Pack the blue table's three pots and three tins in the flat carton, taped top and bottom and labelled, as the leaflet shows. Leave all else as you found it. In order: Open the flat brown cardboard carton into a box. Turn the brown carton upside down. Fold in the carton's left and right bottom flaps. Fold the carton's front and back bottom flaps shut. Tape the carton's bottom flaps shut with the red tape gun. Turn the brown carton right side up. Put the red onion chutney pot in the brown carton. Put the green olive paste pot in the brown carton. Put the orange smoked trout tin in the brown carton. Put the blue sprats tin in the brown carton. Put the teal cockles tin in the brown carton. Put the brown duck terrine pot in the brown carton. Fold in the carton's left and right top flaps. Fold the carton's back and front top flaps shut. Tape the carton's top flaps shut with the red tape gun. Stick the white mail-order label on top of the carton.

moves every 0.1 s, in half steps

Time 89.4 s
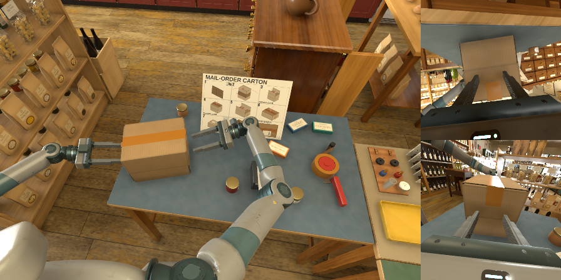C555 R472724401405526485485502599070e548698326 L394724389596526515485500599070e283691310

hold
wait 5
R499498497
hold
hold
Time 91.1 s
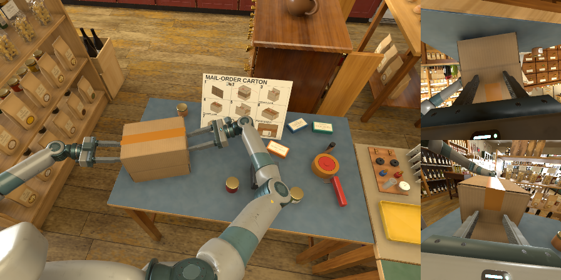C555 R466722401404524484486509599070e546699327 L399722390596524512486509599070e286694312

R487458501451498501500 L508458513455496484500e521512519
R486460503444500501500 L508462513446494483500e527528514
R487466501438502499500 L508468513440494481500e534542511
R487472501434502501500 L508474513436492481500e534542511
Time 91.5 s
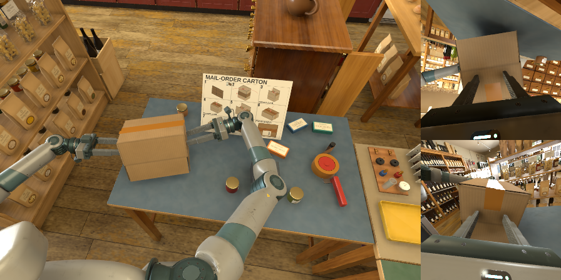C555 R466716403404517479488543589070e543696332 L399716392598517506487543590070e289697314

R489480502432504500500 L509482511434492480500e537550506
R488484504431504499500e461508522 L508486513431490480500e535546502
R489488502431506499500 L509492511431490480500e533546498
R488490499431506499500e469524506 L510496510432490483500e529542496
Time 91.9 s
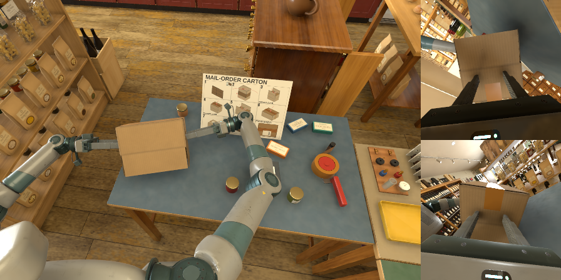C555 R466714405403508478492577563070e539696335 L399713394600507505492577563070e294705314

R488494499431508499500e478524500 L512498508431488485500e523536494
R488494499432508497500e482530495 L510500507431488487500e518528491
R488498497430510496500e490528490 L511504505431488487500e513524492
R488500497430510496500e491532484 L509508504431488487500e511522491
